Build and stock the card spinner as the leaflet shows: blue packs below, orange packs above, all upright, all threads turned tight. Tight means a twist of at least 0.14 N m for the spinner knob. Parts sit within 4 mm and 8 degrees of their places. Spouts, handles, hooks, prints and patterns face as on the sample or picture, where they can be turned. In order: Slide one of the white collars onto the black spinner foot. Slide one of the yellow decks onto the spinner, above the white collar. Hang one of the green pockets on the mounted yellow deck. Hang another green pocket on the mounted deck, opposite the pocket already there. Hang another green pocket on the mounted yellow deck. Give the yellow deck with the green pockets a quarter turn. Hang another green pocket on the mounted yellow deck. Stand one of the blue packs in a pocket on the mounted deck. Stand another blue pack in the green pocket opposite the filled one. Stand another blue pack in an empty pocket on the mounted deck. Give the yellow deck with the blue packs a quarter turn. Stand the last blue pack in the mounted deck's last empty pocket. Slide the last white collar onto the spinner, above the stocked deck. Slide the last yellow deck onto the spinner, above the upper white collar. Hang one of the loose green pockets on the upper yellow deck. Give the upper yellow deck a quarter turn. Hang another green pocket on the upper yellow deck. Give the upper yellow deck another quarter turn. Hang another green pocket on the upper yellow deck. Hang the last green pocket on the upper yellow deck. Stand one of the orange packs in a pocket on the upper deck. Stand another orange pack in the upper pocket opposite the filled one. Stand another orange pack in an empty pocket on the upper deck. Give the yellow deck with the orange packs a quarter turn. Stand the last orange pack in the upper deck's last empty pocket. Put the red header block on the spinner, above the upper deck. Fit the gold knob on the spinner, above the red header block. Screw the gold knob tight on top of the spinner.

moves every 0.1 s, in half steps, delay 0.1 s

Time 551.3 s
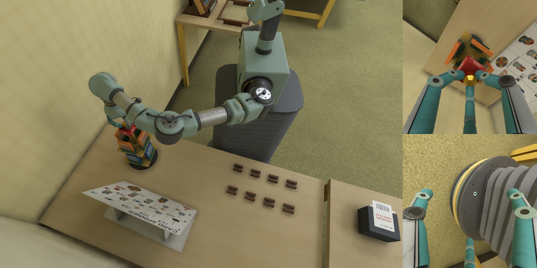C558 R591852513509587452452461421142t500418647i571541647m429541647e586731537 L411688381500600500576500435025t500521647i517490647m482490647e470643345

Lt500485492i482511489m519511489
L504496498500506500500t500488494i486508492m515508492
L504494498500542500500t500491496i489506495m511506495
L504494500500584500500
L502494500500612500500i489507495
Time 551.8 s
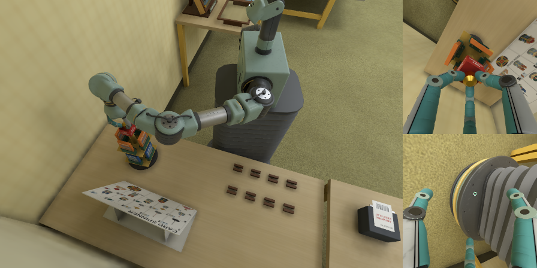C558 R591852513509587452452461421142t500418647i571541647m429541647e586731537 L411689381500600500565500424021t500519645i516490645m484491646e470642344

L502496500500620500500i489508494m512507494
L502496498500620500500
L502496498500622500500
L502496498500622500500
L502496498500622500500
